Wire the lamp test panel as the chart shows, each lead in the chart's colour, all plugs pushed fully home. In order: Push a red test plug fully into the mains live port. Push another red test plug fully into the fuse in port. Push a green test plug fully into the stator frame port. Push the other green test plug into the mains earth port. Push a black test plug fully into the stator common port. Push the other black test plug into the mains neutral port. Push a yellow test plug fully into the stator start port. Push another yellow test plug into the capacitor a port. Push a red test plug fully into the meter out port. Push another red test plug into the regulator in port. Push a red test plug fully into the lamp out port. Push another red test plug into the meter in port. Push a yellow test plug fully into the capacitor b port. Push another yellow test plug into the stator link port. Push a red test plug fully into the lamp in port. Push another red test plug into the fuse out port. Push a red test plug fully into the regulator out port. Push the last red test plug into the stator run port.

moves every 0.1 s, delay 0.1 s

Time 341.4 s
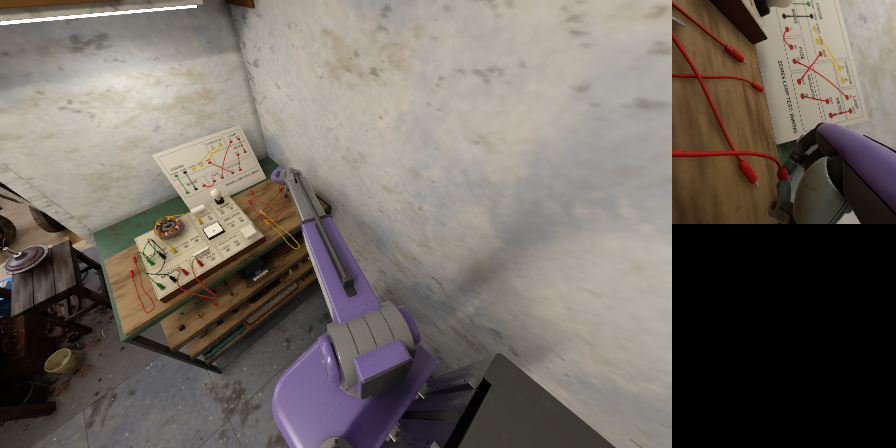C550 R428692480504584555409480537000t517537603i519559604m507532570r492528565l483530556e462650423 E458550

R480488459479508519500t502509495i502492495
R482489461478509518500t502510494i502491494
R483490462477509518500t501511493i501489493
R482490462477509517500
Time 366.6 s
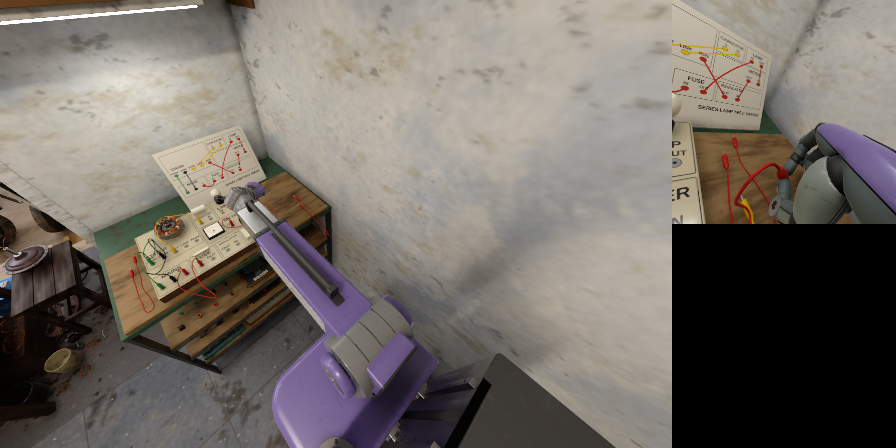C550 R411670424483594529517473595000t517538604i519559604m507533570r492529564l483531557e435629364 E458550

R493503455499522521500
R493503454499522521500
R493504454499522522500
R492506451499522522500
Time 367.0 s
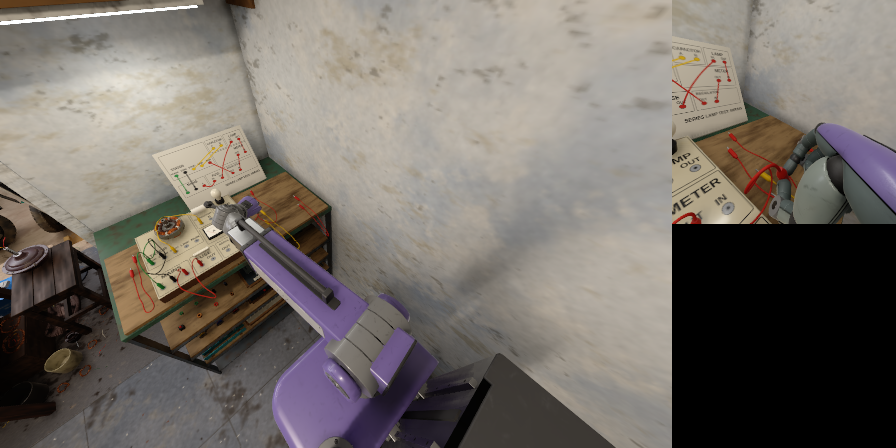C550 R407670407465587536552485584000t517538604i519559604m507533570r492529564l483531557e432631348 E458550

R491508447500522522500
R491512446500521520500
R491516448500520518500
R493520460500515514500
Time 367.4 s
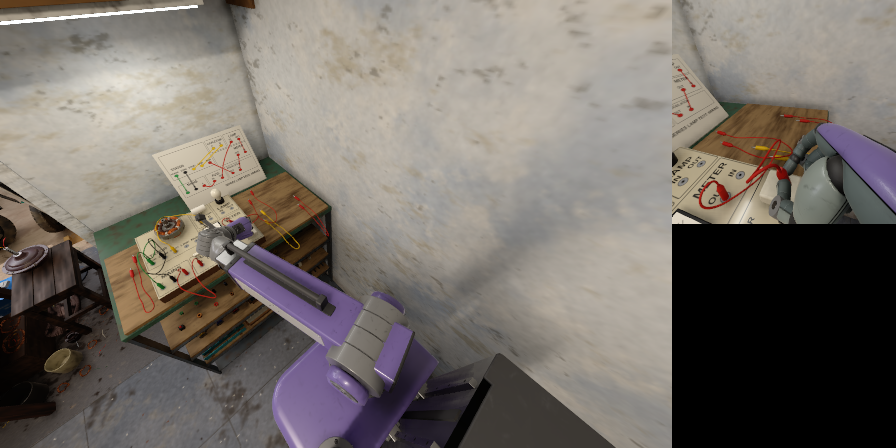C550 R404672389455575548574502567000t517538604i519559604m507533570r492529564l483531557e428634329 E458550

R496523478500509508500
R499520492499504504500
R500511499
R501503500t501509494i502492495r499500498l501500500
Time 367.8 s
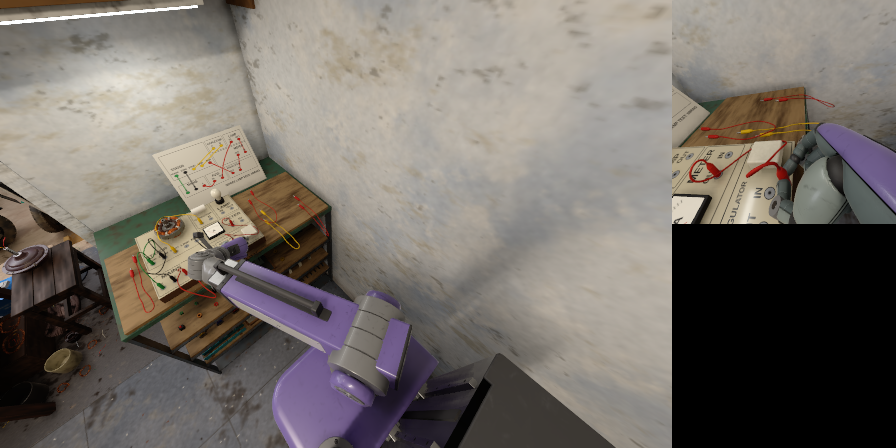C550 R401681376452567557584515552000t517538604i519559604m507533570r492529564l483531557e425641320 E458550

Rt501506496i501495497
hold
hold
R498501507501500499500r500500499
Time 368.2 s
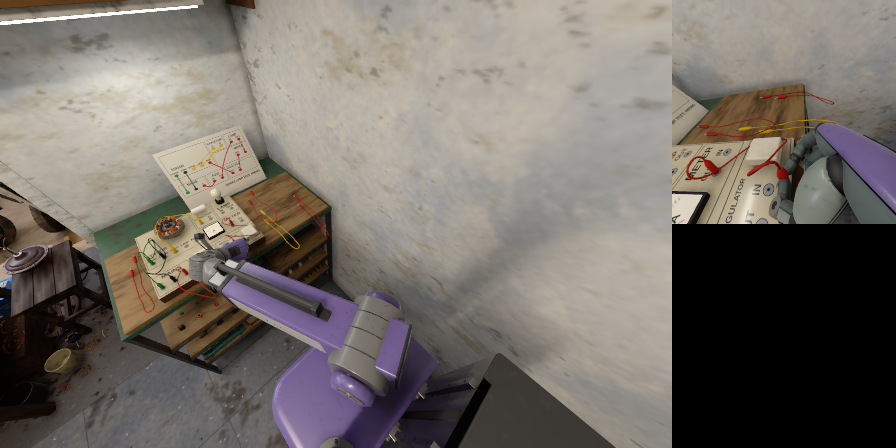C550 R401682376452567556584516552000t517538603i519559604m507533570r492529564l483531556e425641320 E458550

R494503515502500499500
R491506519503500499500
R492507518503500499500
R494507514
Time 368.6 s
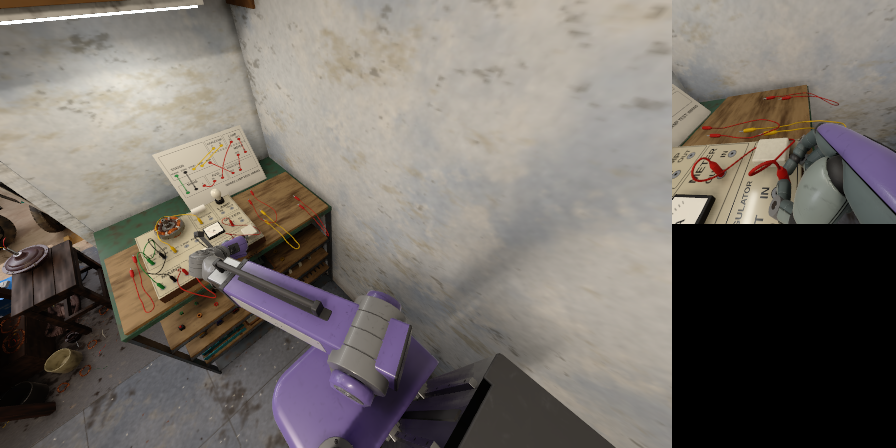C550 R399683381453566558584514553000t517538603i519559604m507533570r492529564l483531556e422644324 E458550

R497507510502501500500
R499506504
R501505501
R501503500
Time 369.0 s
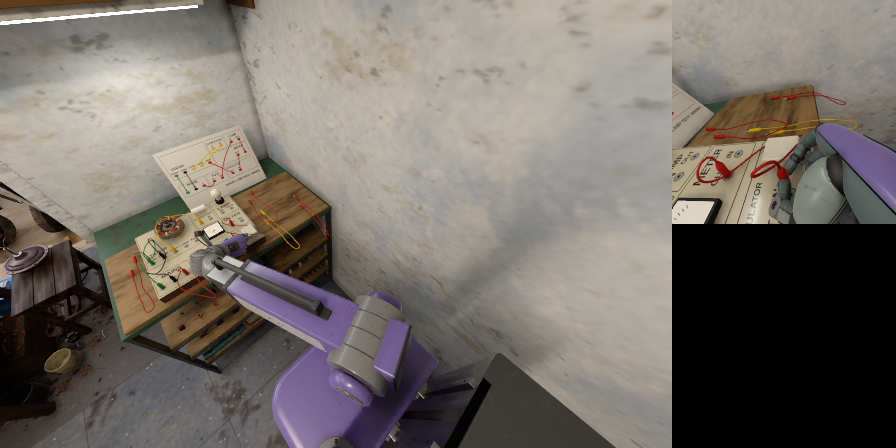C550 R397686385454565560584512552000t517538603i519559604m507533570r492529564l483531556e419647327 E458550

R501502500
R501502500
hold
R501501501
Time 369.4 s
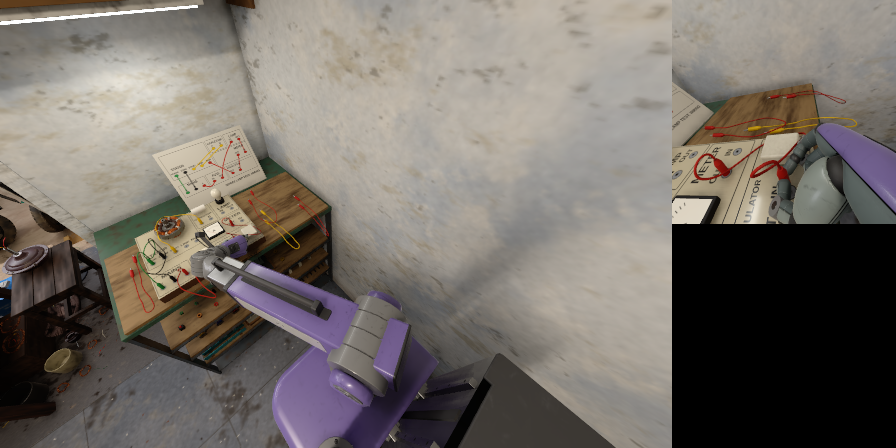C550 R397688385454565560584512552000t517538603i519559604m507533570r492529564l483531556e419649327 E458550

R501501501
hold
hold
hold
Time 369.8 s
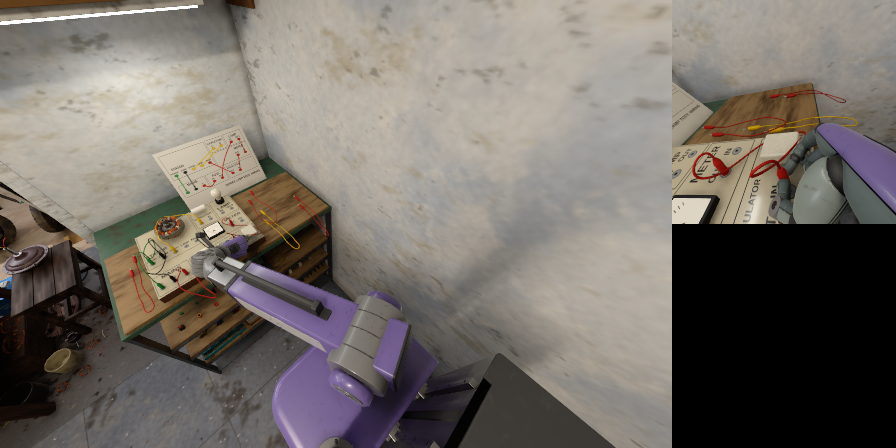C550 R397688385454565560584512552000t517538603i519559604m507533570r492529564l483531556e419649327 E458550

R501500500t500507496i501493497
R501501500
R501502500t501507496
hold
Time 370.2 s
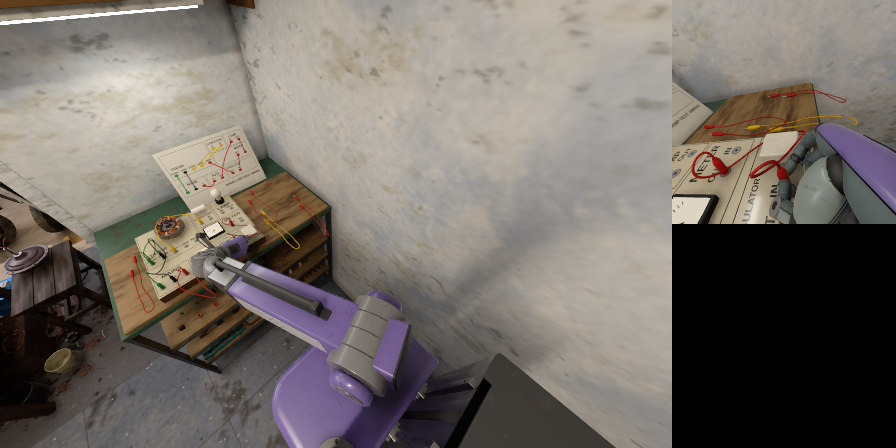C550 R397689385454565560584512552000t517538603i519559605m507533570r492529564l483531556e419649327 E458550

Ri501493496
hold
R501501500
hold
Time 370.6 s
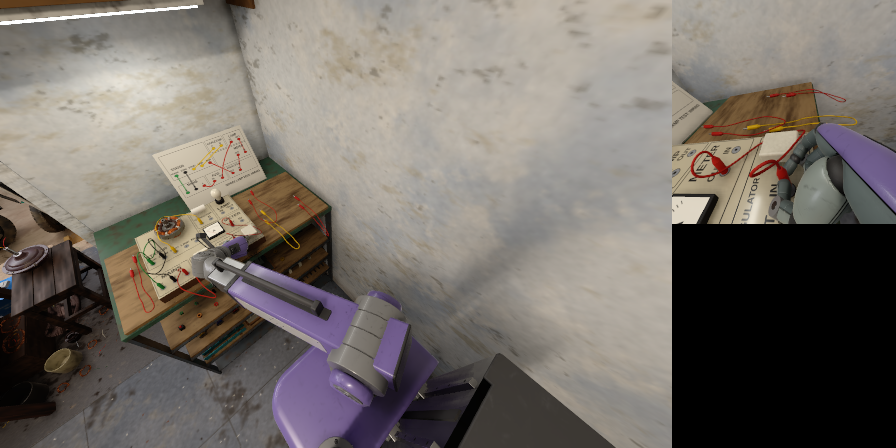C550 R397689385454565560584512552000t517538603i519559604m507533570r492529564l483531556e419650327 E458550

R501501501t501508496i502492496
R501501501t501510494i502491495
Rt501512493i502489494
R501501500t501513492i502488493
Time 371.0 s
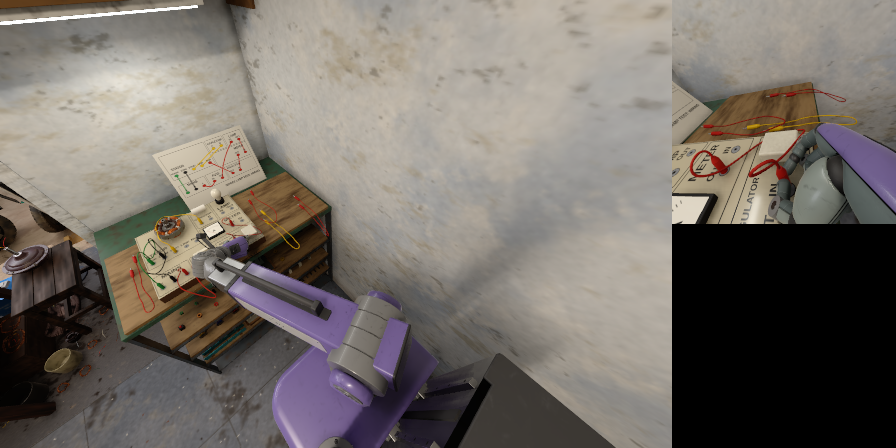C550 R397689385454565560584512552000t518538603i519559604m507533570r492529564l483531556e419650327 E458550

R501501501t501515491i502487492
R501502501t501516490i503486491
hold
Rt502516489
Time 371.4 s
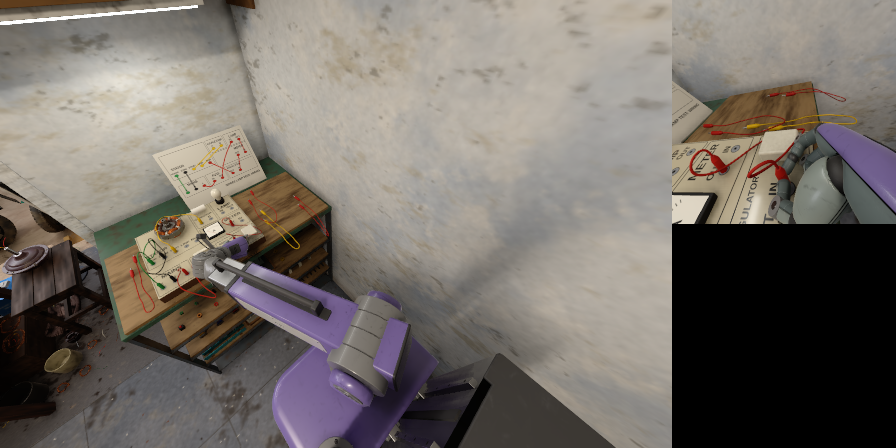C550 R397690385454565560584512552000t517538604i520558604m507533570r492529564l483531556e419650327 E458550

R501501501
R501502501
hold
R501502501
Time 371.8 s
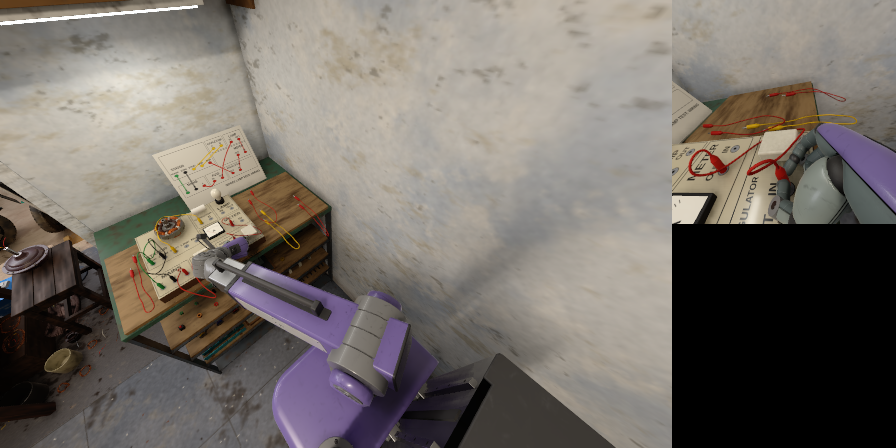C550 R397690385454565560584512552000t518538604i519558604m507533570r492529564l483531556e419650327 E458550

hold
R501501500
hold
R501501501
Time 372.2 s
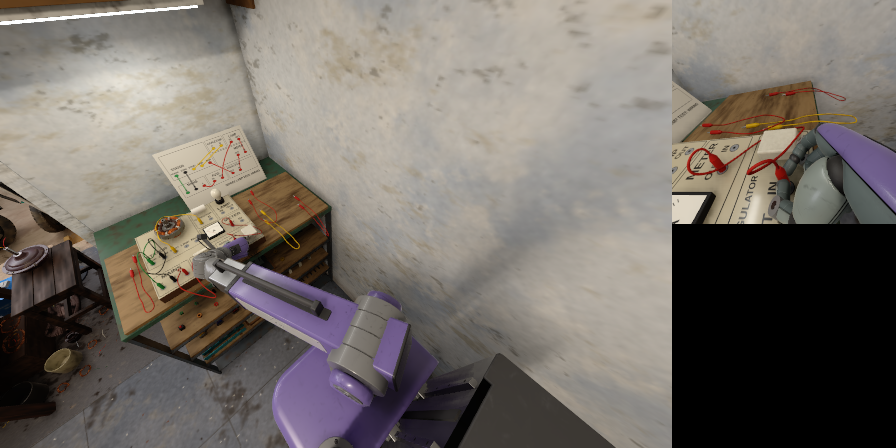C550 R397691385454565560584512552000t518538604i519558604m507533570r492529564l483531556e419651327 E458550

hold
hold
hold
hold
Rt501513491i502490494l500500501
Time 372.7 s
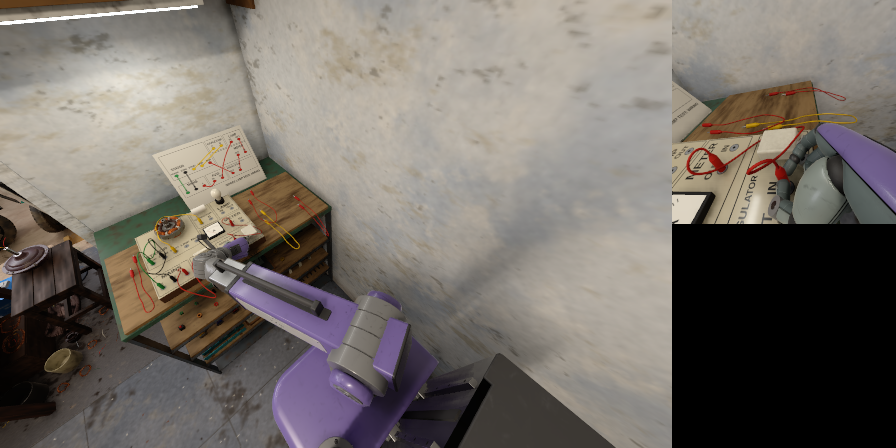C550 R397691385454565560584512552000t518538604i519558604m507533570r492529564l483531556e419651327 E458550

Rt500505497i500497498r500500499l500500501
Rt500499500i499500500r501500500l501500500
Ri499501500r500500499l501500500
Rt500499500i500501500r499500500
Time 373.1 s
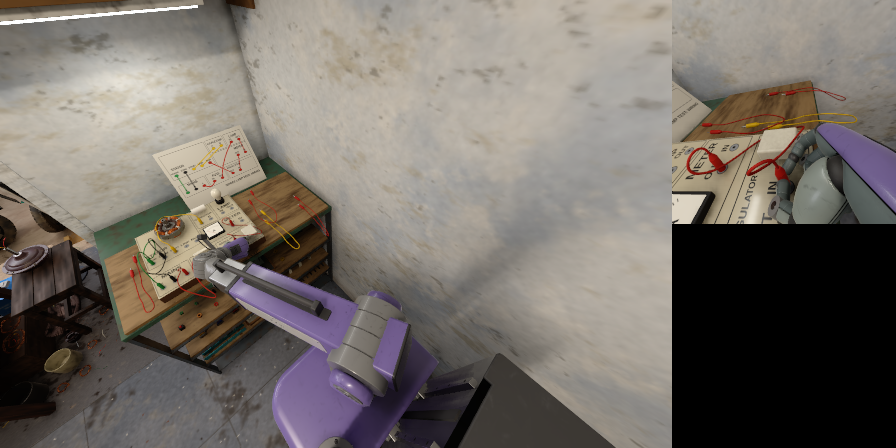C550 R397691385454565560584512552000t518537604i520558604m507533570r492529564l483531556e419651327 E458550

Rt500498500r499500500
R500499500t500496500i499503500
Rt499494500i498506501m500500505r500500503l500499503
Rm500501510l500500508
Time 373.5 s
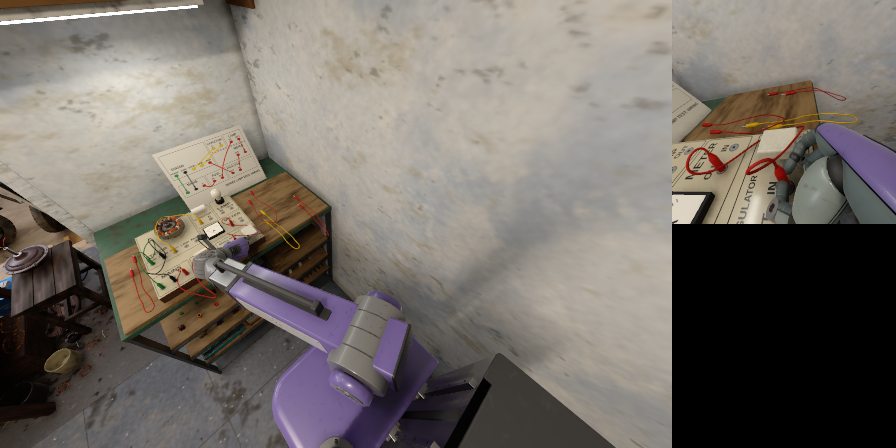C550 R397691385454565560584512552000t518535604i520560604m507533570r492529564l483531556e419651327 E458550

Rt500498500i499502500m499502511r499501509l500500507
Rm499503510l500502510
Rt500501500i500499500m500501503
Rm500501503r500501503
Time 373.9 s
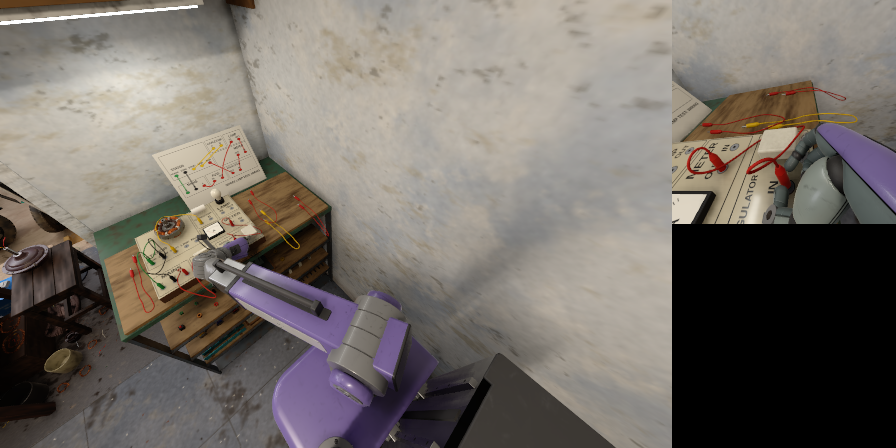C550 R397691385454565560584512552004t517530604i518565605m507534580r492529571l482530563e419651327 E458550

Rm500501503r500501503
Rl500501502
Rm500501503r500501502l500501502
R501498501501500498500l500501502
R501494502502500495500
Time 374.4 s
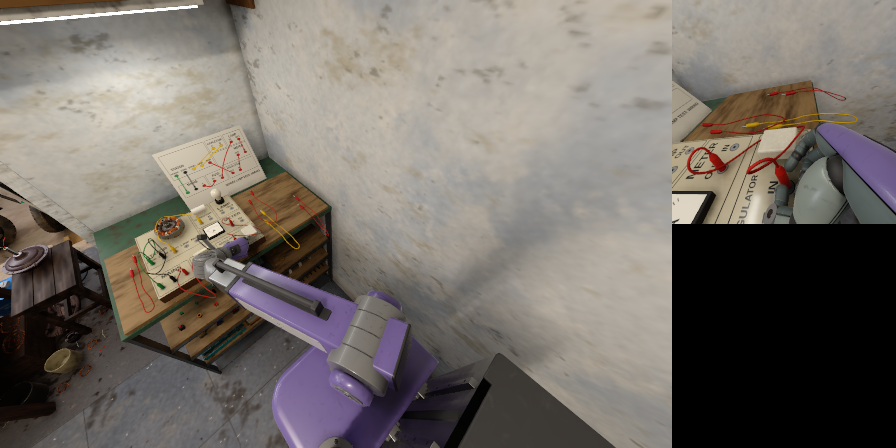C550 R397691385454565560584512552004t517531604i518565605m506536586r492531578l482532569e419651327 E458550

R501492502503500493500l500500501
R501491503503500493500
R501493502502500494500
R501496501501500497500
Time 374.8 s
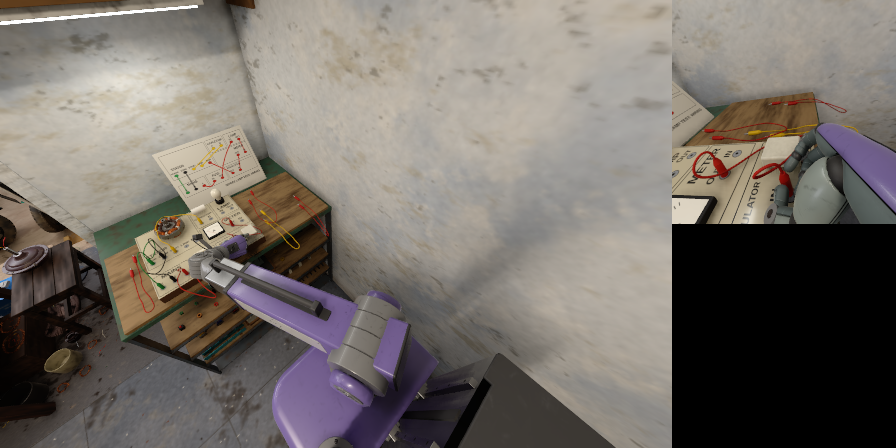C550 R397688386459567562585503553004t517531604i518565605m507536587r492532578l482532570e417650327 E458550

hold
hold
Rt500503500i500497499
Rt500505500i501495499
hold
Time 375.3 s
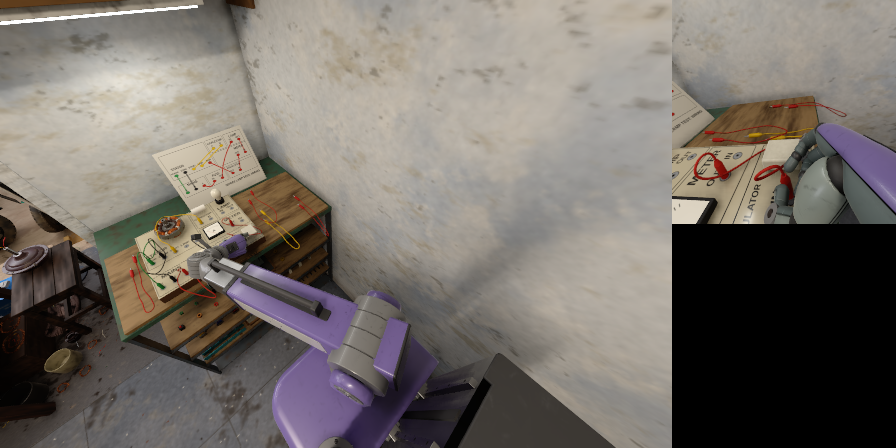C550 R397688386461567563585500553002t517533604i518563604m507536587r492532578l482532570e416650327 E458550

Ri500496499
Ri500496499
Rt500497500i500499500
Rt501504497i501494497m500500498r500499498l501500499
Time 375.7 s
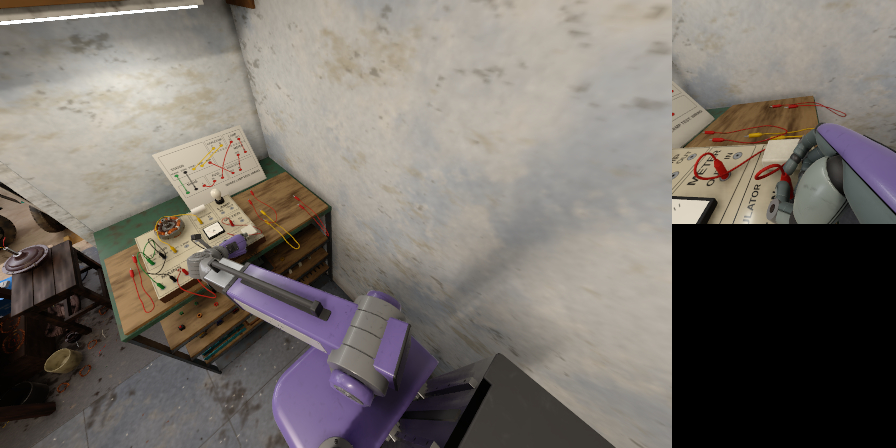C550 R397688386461567563585500553000t517536604i519559604m507536587r492532578l482532570e416650327 E458550

Rt502512493i503489493m500498496r500499496l501499496
Rt502517490i503485489m500498496l502499496
Rm500498496r500499496l502499496
R502499501t502519489i499487491m500498496r500499496l502500496
